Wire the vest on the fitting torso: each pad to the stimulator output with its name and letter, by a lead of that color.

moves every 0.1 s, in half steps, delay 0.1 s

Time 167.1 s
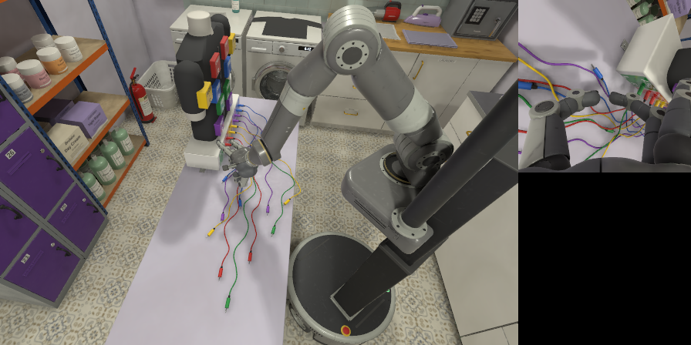C550 R481704424456582537468447578013t500481658i530623659m500517660r470619662e548556385

R503498424494476481500r500503497
R503498416492472481500r500506495
R502500402490468482500
R503502395486464480500
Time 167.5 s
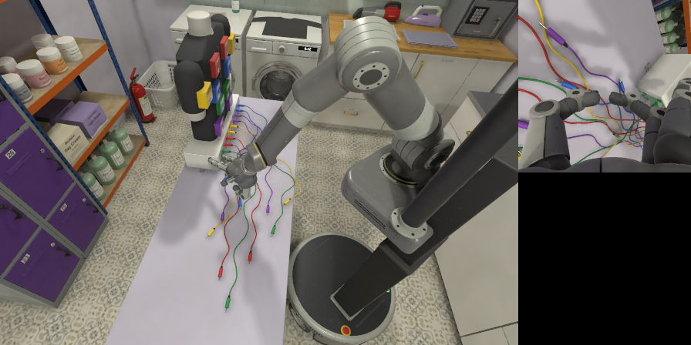C550 R481704402464590524442458570013t500481658i530622659m500517660r470619662e551555367

R504504393484462481500e513502463
R504504393481462486500e507496492
R503504389477462488500e498494521
R502504389474464491500e491494543
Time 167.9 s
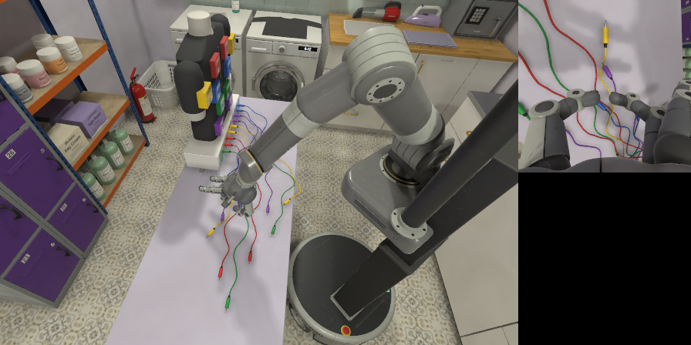C550 R482705378471596502420475555013t500481658i530622659m500517660r470624657e553556358

R502504391472464494500e484498552
R504504391469464498500e480504559
R503504389467466501500e474510563
R504506391468470505500e470518563
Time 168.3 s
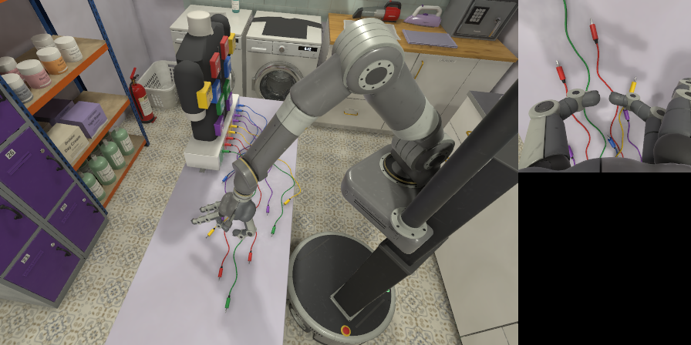C550 R483706352478595476407487534013t500481658i530622659m500517660r470624657e551556366

R504506391467472507500e466526564
R506506391468472511500
R504506393470476512500
R503508407473484510500
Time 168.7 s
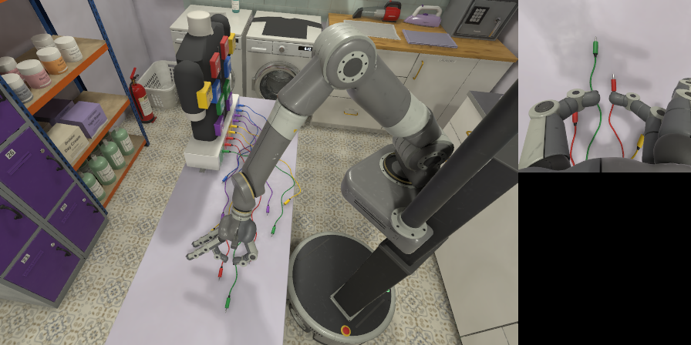C550 R485707330481587454402488517013t500481658i530622659m500517660r470624657e544561378

R501512424480490504500
R499510455488496502500
R499502484
hold
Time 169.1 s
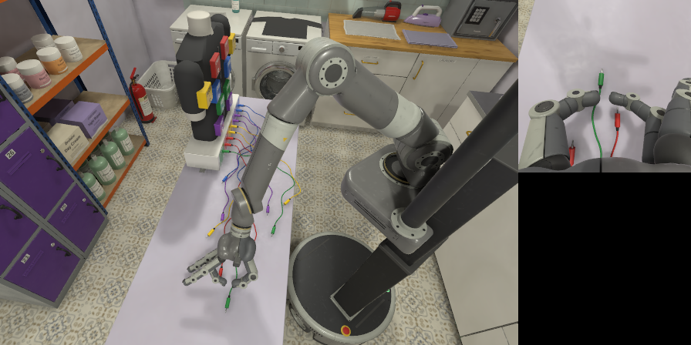C550 R485709313482579441402485510013t500481658i530622659m500517660r470624657e537569383

hold
hold
hold
R500502502
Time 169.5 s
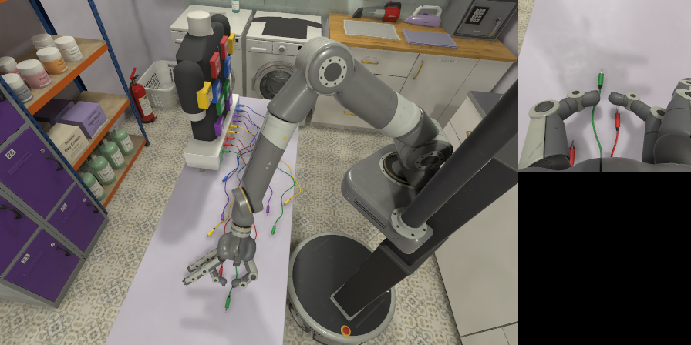C550 R485709313482578440402485511013t500481658i530622659m500517660r470624657e537569384

R500504500
R498502500
hold
hold
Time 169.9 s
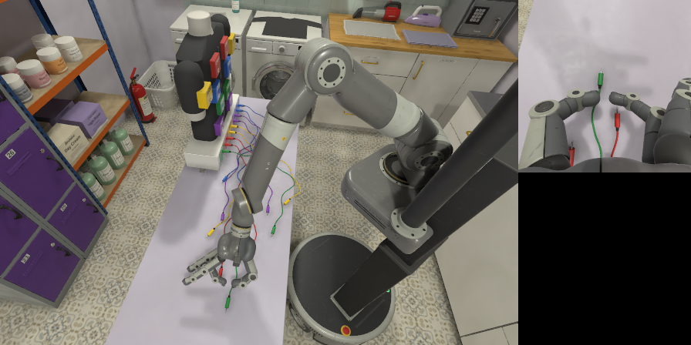C550 R485710313482578440402485511013t500481658i530622659m500517660r470624657e537570385

R500522480500504500500e487520488
R498542462500506500500e475540487
R498546462500506500500
R497534476
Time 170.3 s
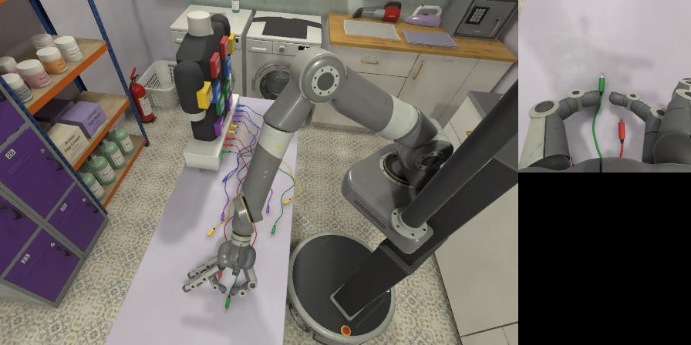C550 R485714309481578440402486513013t500481658i530622659m500517660r470624657e534574383

R500524490500502500500
R500516498
R500508500
R500502502
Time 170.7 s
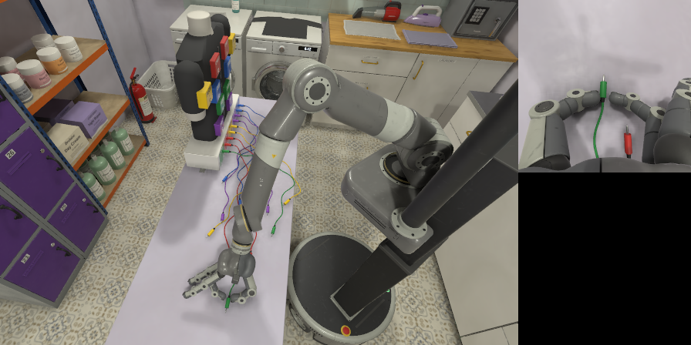C550 R484720306480578441402486515013t500481657i530622659m500517660r470624657e531580382

Rt500500501
hold
Rt500503501i500502498m500496500
Rt500504501m500495500
Rm500495500
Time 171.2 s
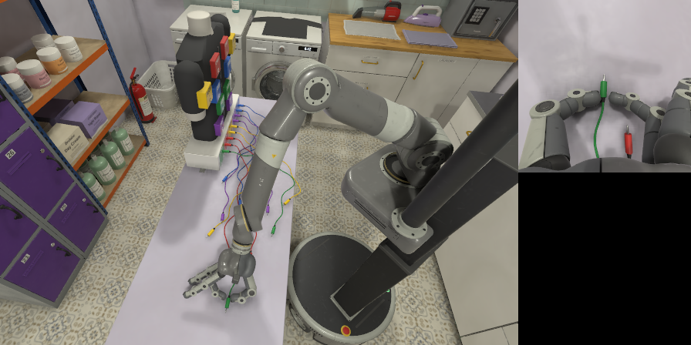C550 R484720306480578441402486515010t500482657i530622660m500516660r470624657e531580382

Rt500504500i500503497m500495500
Rt500504500m500495500
Rt500501498i500503497m500495497
Rt500508494i500500499m500485490r500497503
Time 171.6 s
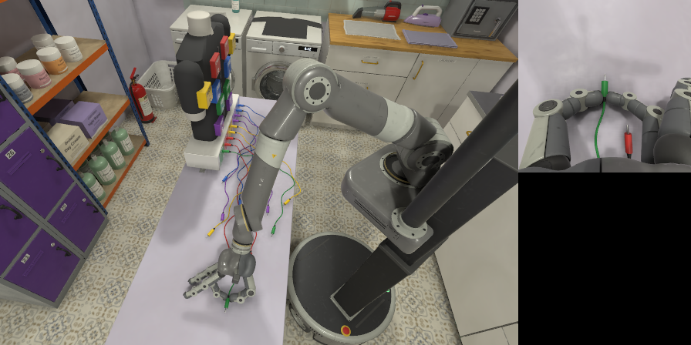C550 R484720306480578441402486515004t500485658i530621660m500513661r470624657e531580382

Rt500514490i500497503m500476482r500493506
Rt500516489i500494505m500474480r500491508
Rt500517489i500493505m500472480r500492507
R500498500t500518489i500493505r500492506
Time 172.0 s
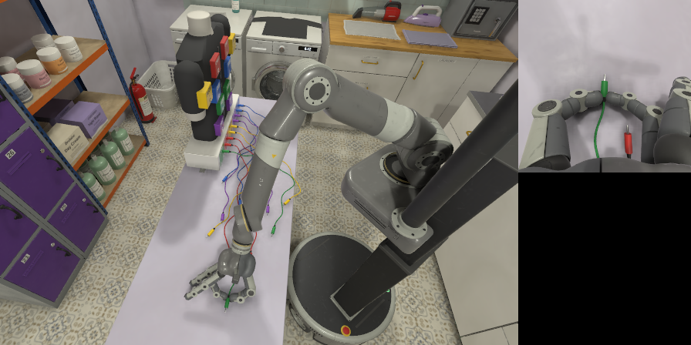C550 R484720306480578441402486515004t500485658i530616664m500512660r470618663e531580382

R500484500498500502500i500494504r500492506
R499464496496500503500i500494504
R498442480493502506500t500516489i500493504m500474482r500494504
R498430462491502508500t500513492i500492505m500479486
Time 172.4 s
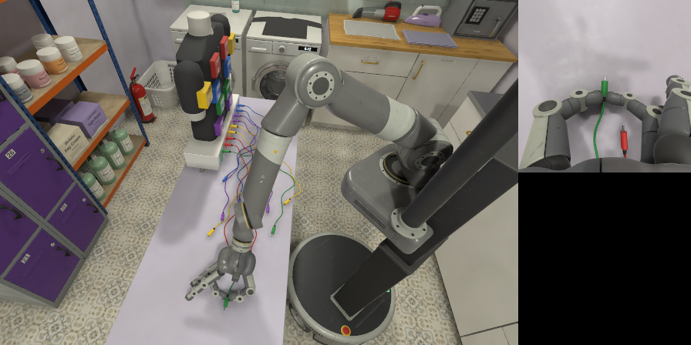C550 R484715305478577440403484516004t500485658i530608670m500512660r470610669e532577383

R495416448488506511500t500510494i500493504m500484490r500496503
R495402446486510511500t500508495i500494503m500486492r500497502
R500392459484514511500i500497501r500498501
R503386475484518511500r500501499
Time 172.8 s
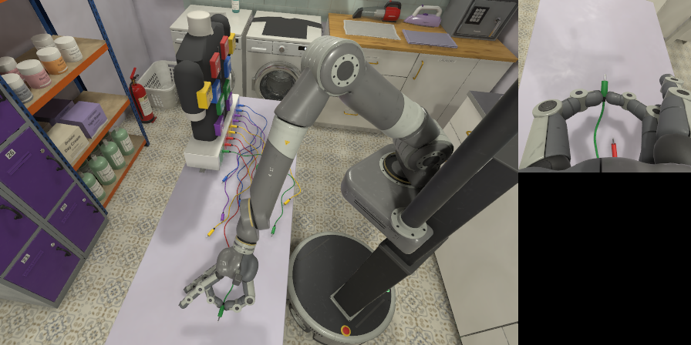C550 R483695295469569435405478523004t500485658i530600675m500512661r470605672e540566378

R503382485484520511500t500509494i500498501m500485491
R504382489485520507500t500511493i500497501m500482489
R502382491488518502500t500513492m500479487e578434504
R502382491492518500500t500514490m500477484r500506496e582440512
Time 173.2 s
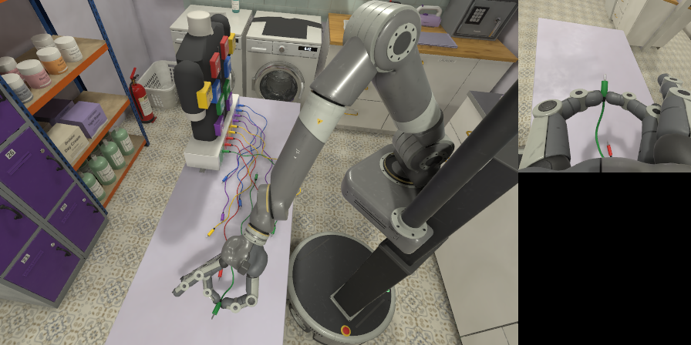C550 R483669291454559433411476539004t500485658i530597676m500512661r470602674e556549373

R504382491497518496500t500516489i500498501m500474482e587444515
R504386489499516496500t500518488m500472480e581452518
R502406491499512496500
R499432494501508496500
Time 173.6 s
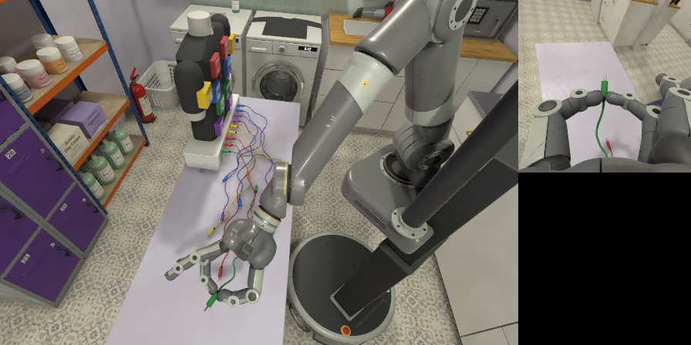C550 R484647290448558438416478550004t500485658i530595676m500512661r470603674e575537376

R499444494501508496500t500516489i500499500m500474482
R501446494501508496500t500515490i500498500m500476484r500504497
R503446495502506498500t500512492i500495502m500481488r500502499
R500450498502506498500t500508494m500486491
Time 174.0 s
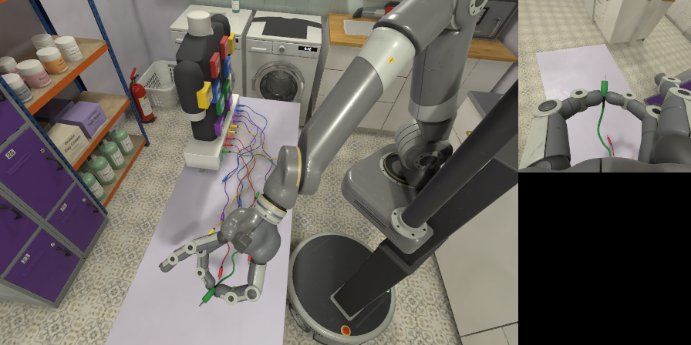C550 R484631288445561442419481556004t500485658i530593677m500512661r470602674e582533381

R499454496500506498500i500499500r500504497
R501452494500506498500i500502499r500504497e496504540
R503452493500506498500e497504535
R501430494498510500500e511498524
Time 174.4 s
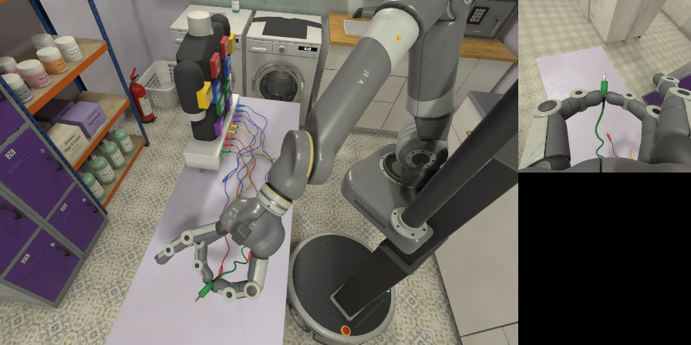C550 R484621287443562445422482560004t500484658i530591677m500512661r470602674e582533390

R502404491496514501500t500509495i500502499r500506496e531490512
R504420491498512500500t500510494i500502499m500484490
R505466495t500512493m500482488
Rt500514491m500479486
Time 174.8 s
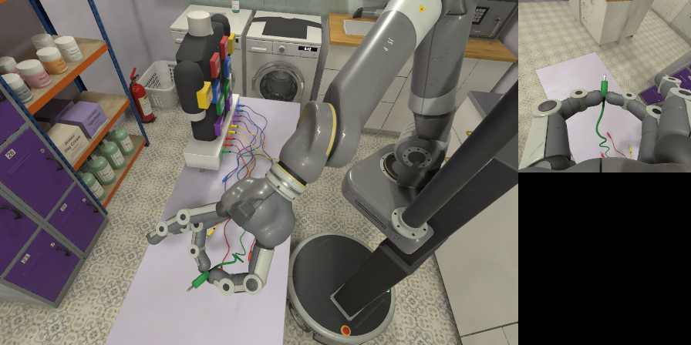C550 R485604286439561449428483567004t500484658i530594676m500512661r470602674e587532393

Rt500515490i500501500m500476484
Rt500517489m500474481
Rt500518488m500472480
hold
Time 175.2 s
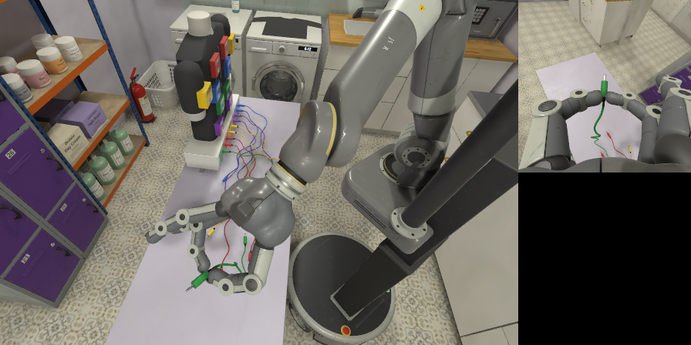C550 R484605286439561449427483567004t500485658i530595676m500512661r470602674e587532393

hold
hold
hold
hold
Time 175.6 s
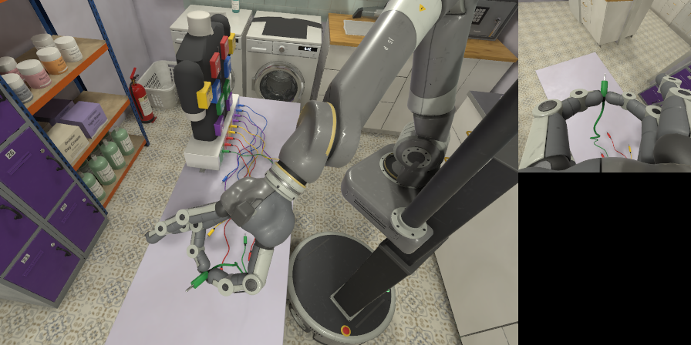C550 R484605286439561449427483567004t500485659i530595676m500512661r470602674e587532393

hold
hold
R498524541508506498500
R497552582516512499500
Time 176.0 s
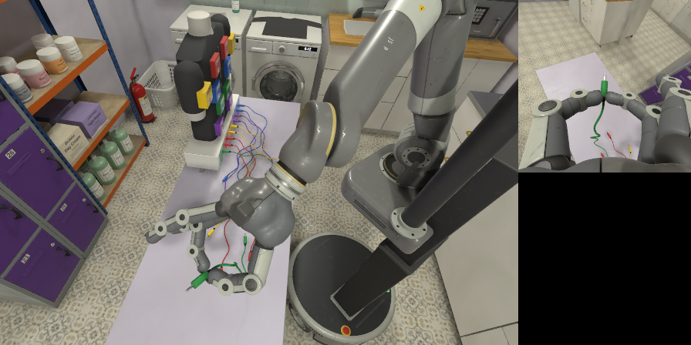C550 R484605287439561450428482567004t500485659i530595676m500512661r470602674e587532393

R500562596520514498500
R501562594522516497500
R499562592522518497500
R499562592522518496500
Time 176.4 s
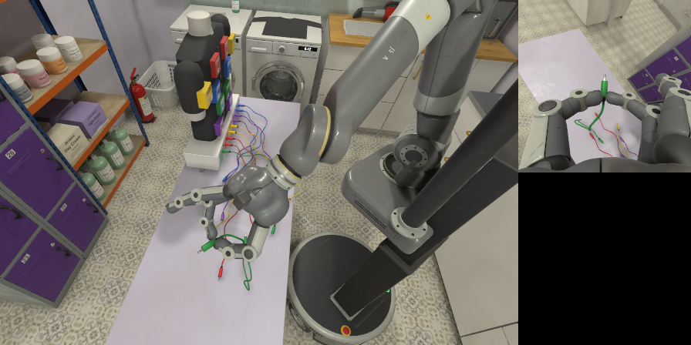C550 R484619308435568467435473571004t500485659i530595676m500512661r470602674e594530391

R499562594519518494500
R500562596517520494500
R499562594517520494500t500516489i500499500m500475482
R499562594515520495500t500518487m500473479
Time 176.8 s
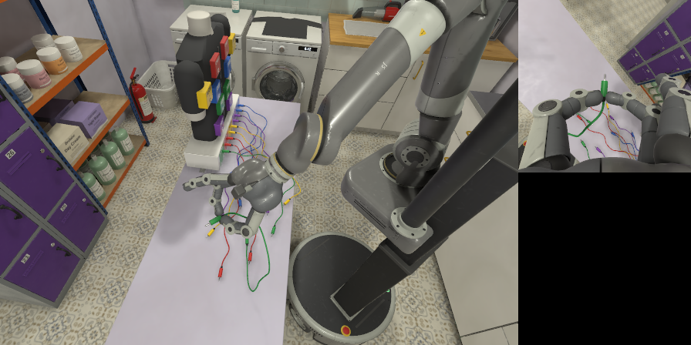C550 R483633330434574486445465576004t500485659i530595676m500512661r470602674e597529388

R500562596511520494500
R499562594509520494500
R501562594509520494500t500515490i500499501m500477484r500505497
R501564594509520494500
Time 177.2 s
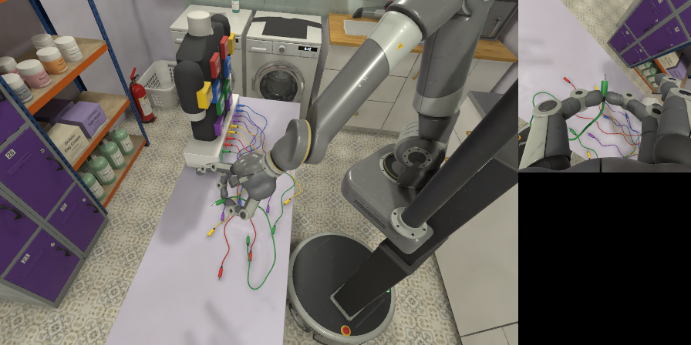C550 R483647351437577501454461580004t500485659i530594676m500512661r470602674e592530391

R500562596507520494500m500478485
R500562596507520494500i500501500m500477484
R499562594507520496500t500513491i500500499m500480486
R499562594505522497500t500515490i500501499m500477484
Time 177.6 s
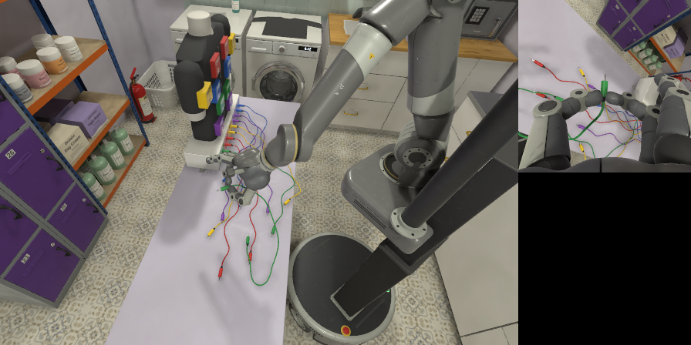C550 R483661372441580515465459584004t500485659i530594677m500512661r470606671e583533396

R501562594506522499500t500516489m500475482r500501499
R502562596506522499500i500501500
R499562594504520501500
R499562594504520501500
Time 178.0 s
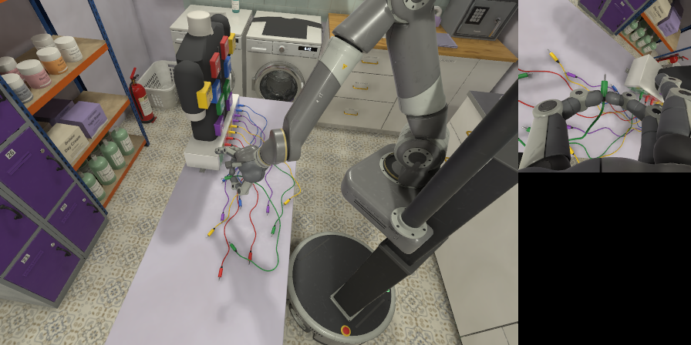C550 R483673391445580525477456587004t500485659i530594676m500512661r470605672e573540404

R499562594504520501500
R499562594507520503500t500518487m500473479e454550553
R497564595507520505500
R498564597506518507500
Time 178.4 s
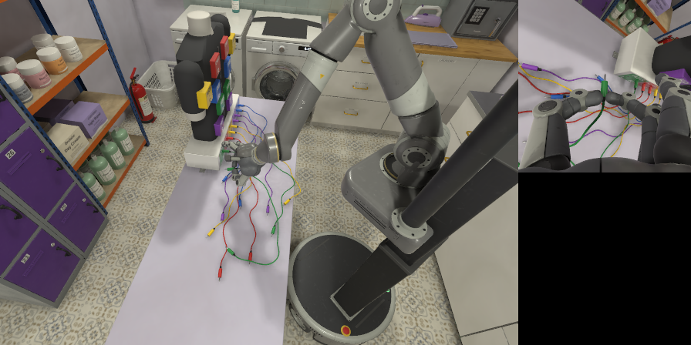C550 R483689415450578538492453588004t500485659i530594677m500512661r470603674e563549414

R495564595506516509500m500473480
R492562591508516509500
R488558582508514511500
R484552571506510511500e474564544
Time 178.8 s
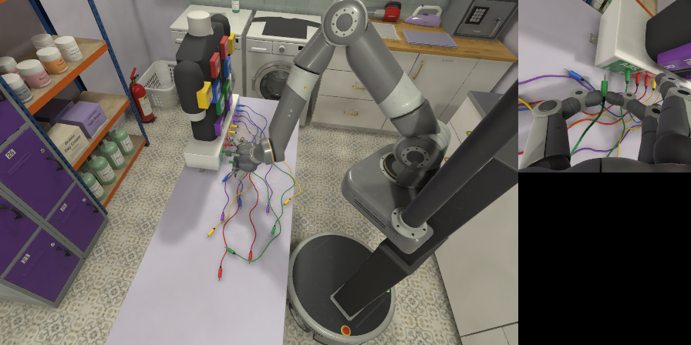C550 R481703436451573548506448585004t500485659i530594677m500512661r470603674e554563425

R482538549506506509500e481552535
R481522528
R488510511503502504500
Rt500515490i500499500m500477484
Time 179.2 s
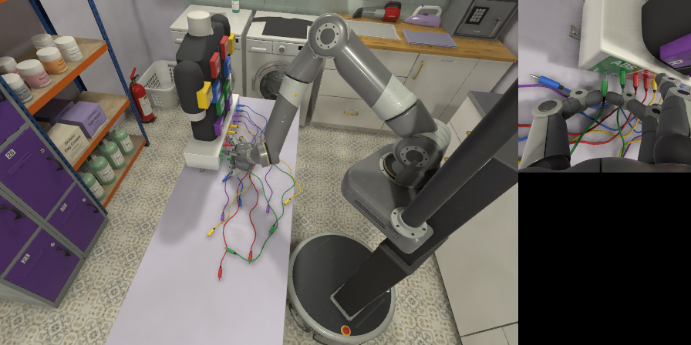C550 R477710445449569552512446583004t500485659i530594677m500512661r470603674e550574432

Rt500512492i500495502m500482488r500502498
R500498500t500509494i500496501m500486491
Ri500499500r500504497
Ri500502499r500507496
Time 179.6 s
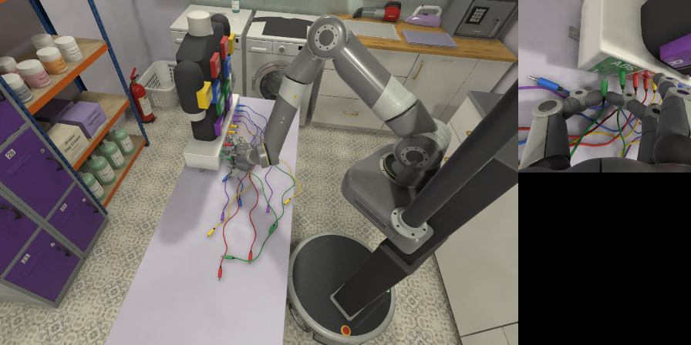C550 R477711445449568553513446583004t500485659i530590678m500512661r470599675e549575432

hold
R500498498
Ri500502499r500504497
hold
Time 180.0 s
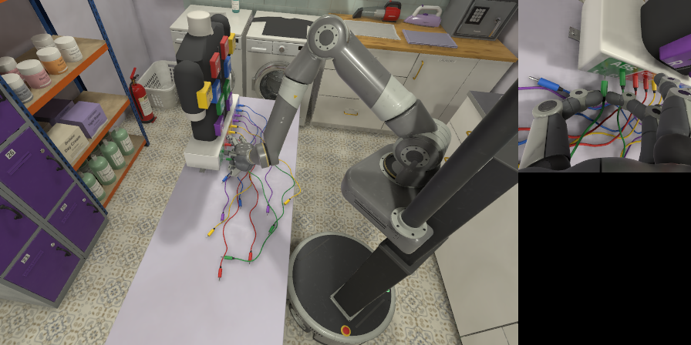C550 R477710445449568552513446583004t500485658i530592677m500512661r470606671e549574432

hold
R495500503
R491500504500500498500
R492500502
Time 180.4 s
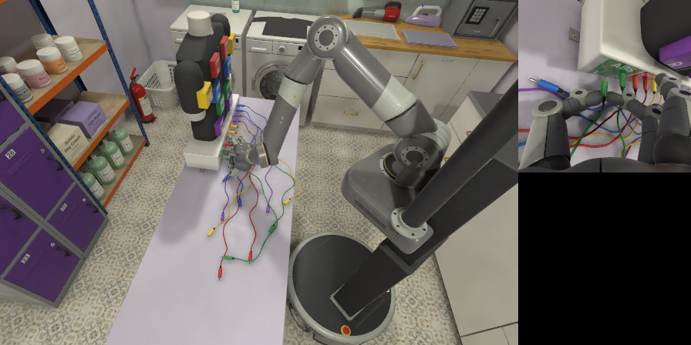C550 R476710445449568553513446583004t500485658i530594676m500512661r470602674e549574432

R494500501500500498500
R492500502
R488500502
R490500502
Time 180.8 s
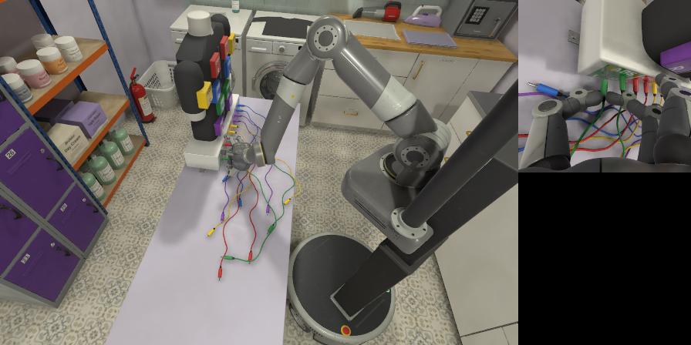C550 R475710445450569552513446583004t500485658i530594676m500512661r470602674e548575431

R494500501
Rt500510493i500501500m500484490
R496500503t500512492m500481488
Rt500514491m500479486
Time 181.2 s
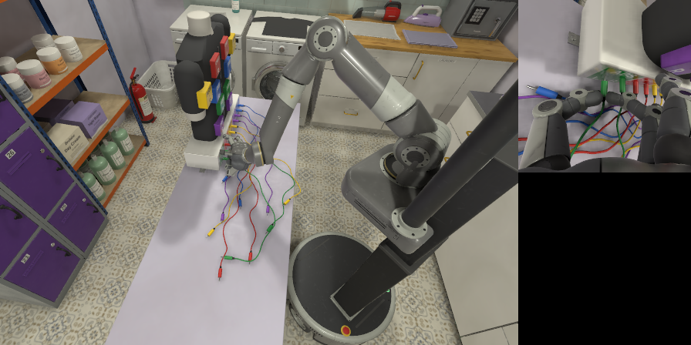C550 R474711446450569552512446583004t500485658i530594676m500512661r470602674e548575431

R494498501t500516489m500476483
Rt500517488m500473481
Rt500519487m500471478
R494500501
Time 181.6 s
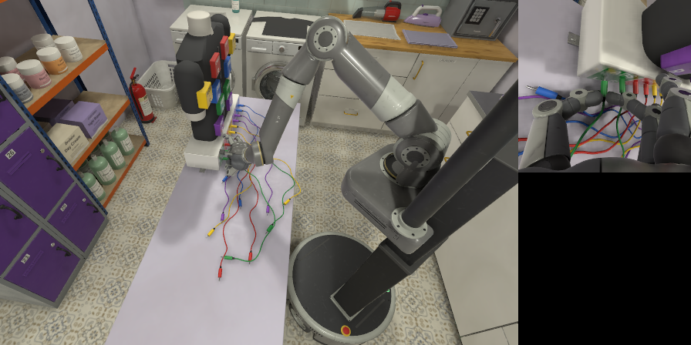C550 R474710446450569552512446583004t500485658i530595676m500512661r470602674e548575431

R492500502
R488498502
R488498502
hold
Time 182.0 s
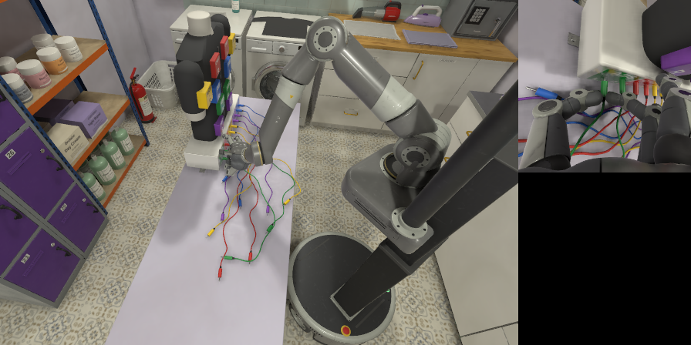C550 R473710446450569552512446583004t500485658i530595676m500512661r470602674e548575431

hold
R496498503
R498500502
hold
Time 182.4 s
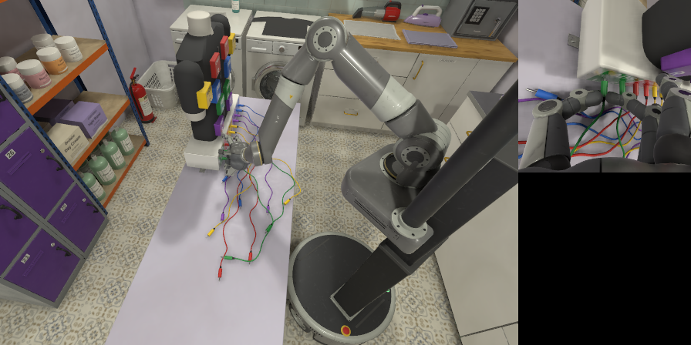C550 R473711446450569552512446583004t500485658i530595676m500512661r470602674e548575431

hold
Rt500510494m500484491r500503498
Rt500500499m500499500r500501500
Rt500498500m500501500
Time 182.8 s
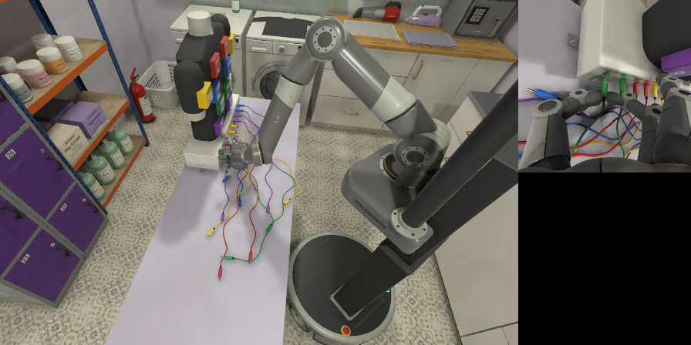C550 R473711446450569552512446583004t500485658i530595676m500512661r470601674e548575431

R498498500t500497500m500503500
Rt500496500m500505500
Rt500495500i500502499m500506500
R502500500t500498500i500515492m500504500r500512492
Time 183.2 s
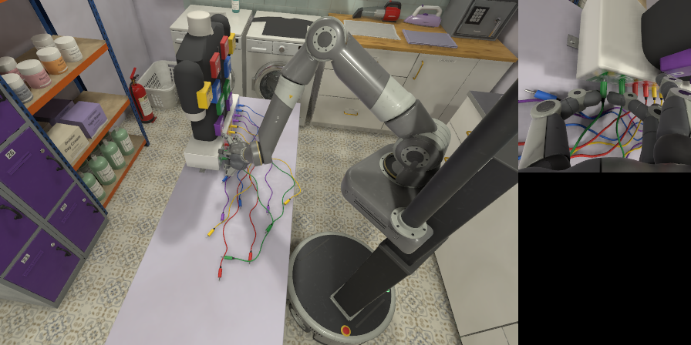C550 R472710446450569552512446583008t500482658i530595676m500514661r470602674e548575431

Ri500520489r500517488
R502502502500498502500i500520488
R505506505501496504500i500516489m500500499r500512490
R508510507501496504500i500511491r500508493
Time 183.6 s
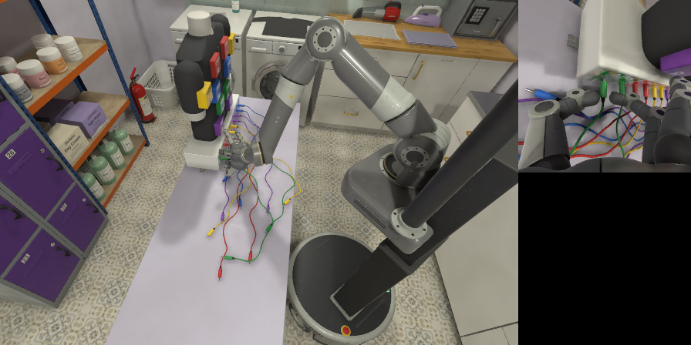C550 R473711446448568552512446583014t500480658i530615665m500518661r470617663e548575431

R510512508501494504500
R507508505501494504500i500503497
Ri500505496
Ri500505496r500501499
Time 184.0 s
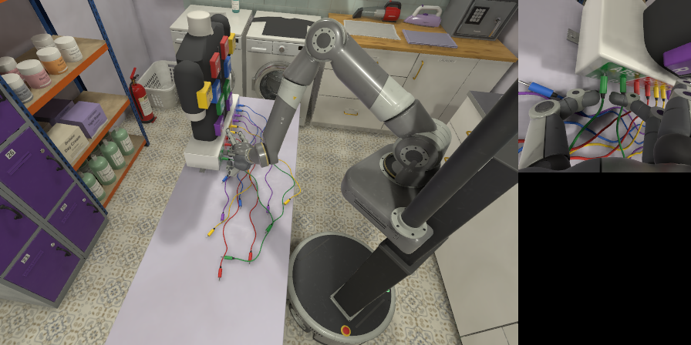C550 R474713448445566550511446583014t500480658i530620661m500517660r470624658e549577435

hold
hold
Rt500501499m500499500
Rt500505499m500495500
Rt500505500
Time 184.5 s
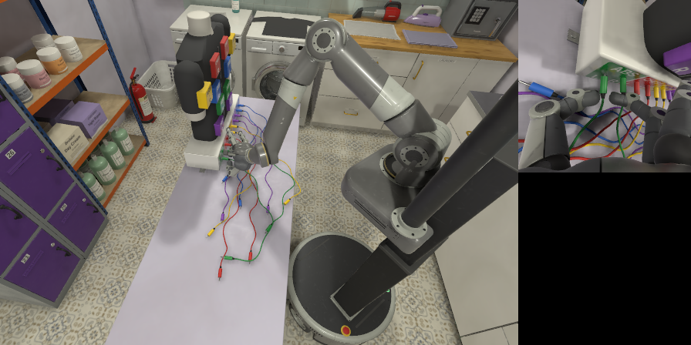C550 R474713447445566550511446583013t500480658i530623658m500517660r470624657e549578435

Rm500495500
Rt500504500m500495500
Rt500498500m500495500
Rt500499500m500499500
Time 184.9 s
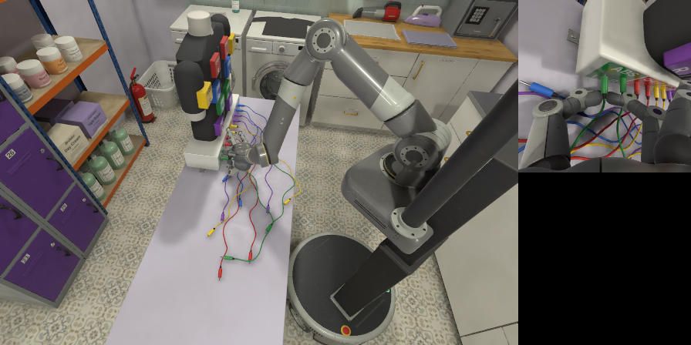C550 R474713447445566550511446583003t500485658i530623658m500512660r470624657e549578435

Rt500508496i500499501m500488493r500496503
Rt500516491i500496504m500478485r500493506
Rt500520487i500492507m500472479r500493506
Ri500491507r500492506
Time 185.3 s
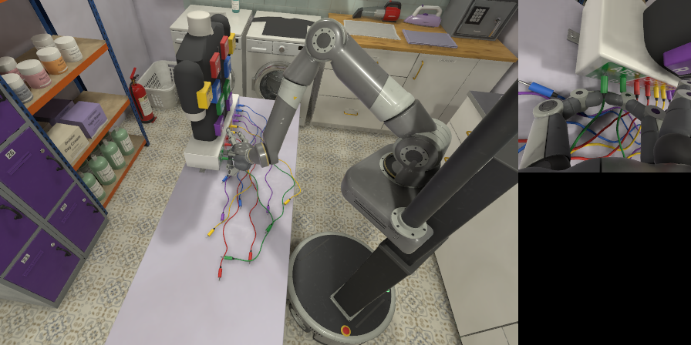C550 R474713448445566550511446583000t500486658i530621660m500510660r470620661e549578435

Rt500518488i500492506r500492506
R496498499i500492506r500492506
R492496500i500492505r500492505
R484496501500500502500i500493505r500492505
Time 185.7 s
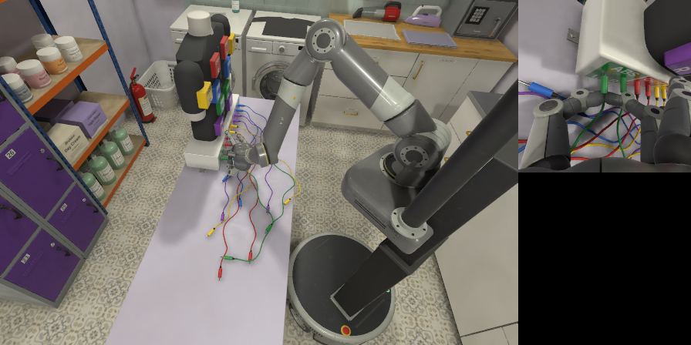C550 R474713448445567550511446583000t500487657i530612668m500509659r470611667e549578435

R478498501i500497502r500492505
R473498499i500496502r500492505
R469496500i500501499r500492504
R467494501
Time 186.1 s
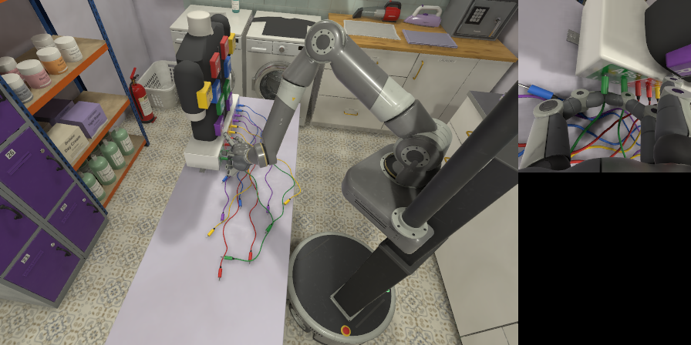C550 R473713448445567551511446583000t500487656i530603673m500509658r470602673e548578434

R474496501
Rm500473482r500496501
R484494501
R498494502
